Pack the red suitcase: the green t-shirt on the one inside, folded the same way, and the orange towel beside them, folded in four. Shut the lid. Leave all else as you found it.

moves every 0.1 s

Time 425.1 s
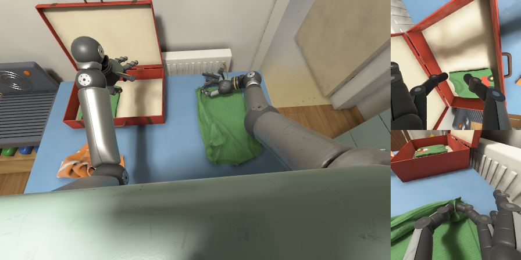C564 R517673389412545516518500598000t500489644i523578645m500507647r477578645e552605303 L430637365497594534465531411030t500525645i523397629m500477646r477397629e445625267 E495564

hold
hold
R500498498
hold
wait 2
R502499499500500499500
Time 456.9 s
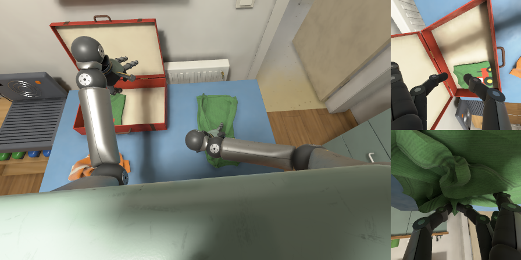C564 R541688324561574529458500591002t500486645i523578645m500506647r477583644e587620281 L430637366497594534465531411030t500525645i523397629m500477646r477397629e445625267 E495564

R495507498
hold
hold
hold
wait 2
R503497500
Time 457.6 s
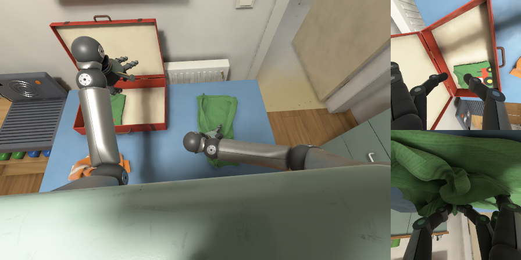C564 R540690323562573529458500591002t500486645i523578645m500506647r477583644e585620281 L430637366497594534465531411030t500525645i523397629m500477646r477397629e445625267 E495564

R507496500
R509496501499500501500
R510497501
R509500501499500502500
R509503501
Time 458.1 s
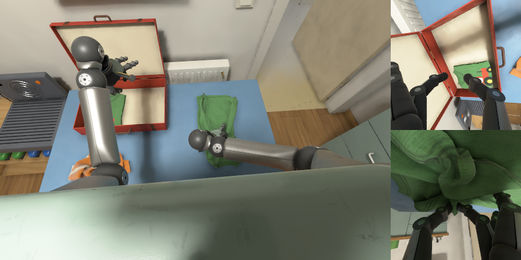C564 R544689324560575528458500591002t500486645i523578645m500506647r477583644e590620279 L430637366497594534465531411030t500525645i523397629m500477646r477397629e445625267 E495564

R507505500500500502500
R505506500499500502500
hold
R501501499
hold
hold
